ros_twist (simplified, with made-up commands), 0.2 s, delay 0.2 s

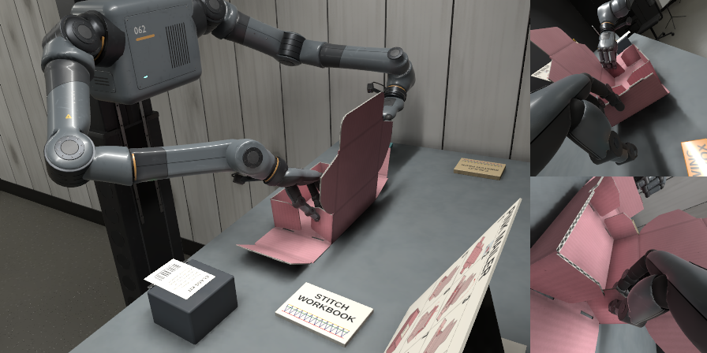R 582 -36 61, 48 -1 -87, 23 96 12, 0, tips 17 40 122, 24 53 124, 6 54 123, -13 53 121. L 559 334 90, 2 -29 -96, -8 95 -29, 34, tips 17 -11 124, 27 -80 125, 6 -44 74, -13 -40 66. Base. Camera 1089 -875 627, -55 72 -43, 81 58 -8

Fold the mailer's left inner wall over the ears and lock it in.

right_twist: {linear: {x: 0.000, y: 0.000, z: 0.000}, angular: {x: 0.00, y: 0.00, z: 0.00}}
right_gripper: {position: 0.000}
right_thumb: {thumb_x: 0.000, thumb_y: 0.000, thumb_z: 0.000}
right_index: {index_x: 0.000, index_y: 0.000, index_z: 0.000}
right_middle: {middle_x: 0.000, middle_y: 0.000, middle_z: 0.000}
right_ring: {ring_x: 0.001, ring_y: 0.008, ring_z: 0.003}
left_twist: {linear: {x: 0.003, y: -0.148, z: 0.028}, angular: {x: -0.60, y: -0.03, z: -0.09}}
left_gripper: {position: 0.046}
left_thumb: {thumb_x: 0.000, thumb_y: 0.013, thumb_z: 0.000}
left_index: {index_x: 0.002, index_y: -0.006, index_z: -0.001}
left_middle: {middle_x: 0.000, middle_y: 0.000, middle_z: 0.000}
left_ring: {ring_x: 0.000, ring_y: 0.000, ring_z: 0.000}
cmd_vel: {linear: {x: 0.000, y: 0.000}, angular: {z: 0.00}}
